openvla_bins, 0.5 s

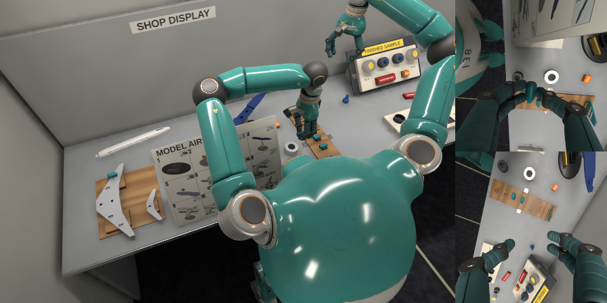R 395 -333 954, 4 61 79, -70 -55 45, 52, tips 0 -35 146, 12 34 146, -12 34 146. L 255 -66 943, 5 64 77, -33 -71 62, 11, tips 0 14 145, 12 -15 147, -12 -14 146. Base. Camera 930, -3 -60 -80

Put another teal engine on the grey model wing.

128 128 128 128 128 128 104 128 128 128 128 128 128 128 128 128 49 96 82 128 128 128 0 128 128 128 128 128 128 128 128 128 128 128 128
